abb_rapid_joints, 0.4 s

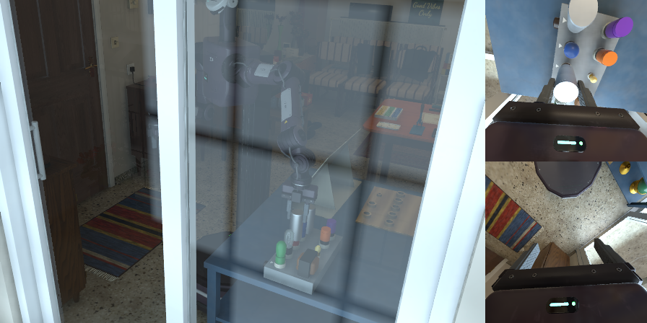R joints -2 2 -32 113 2 -110 30, 373 -43 127, 0 0 -100, 0 100 0, 110. L joints 38 106 -92 59 -47 36 101, 114 782 166, 0 0 -100, -69 73 0, 43. Torso joints 833. Base. Camera 874 1921 961, -40 -82 -40, -91 42 3
T_ROB_R: MoveAbsJ [-2.1,2.1,-31.6,112.6,2.2,-109.7,29.6], vmax, fine, tool0;
T_ROB_R: g_MoveTo 110.0;
T_ROB_L: MoveAbsJ [38.4,106.0,-92.0,58.8,-46.9,35.8,100.7], vmax, fine, tool0;
T_ROB_L: g_MoveTo 43.3;
Set_torso [833.3];
Set_base [0.0,0.0,0.0];

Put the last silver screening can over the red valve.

T_ROB_L: MoveAbsJ [39.0,104.6,-93.9,57.9,-45.1,35.9,101.6], vmax, fine, tool0;
T_ROB_L: g_MoveTo 33.4;
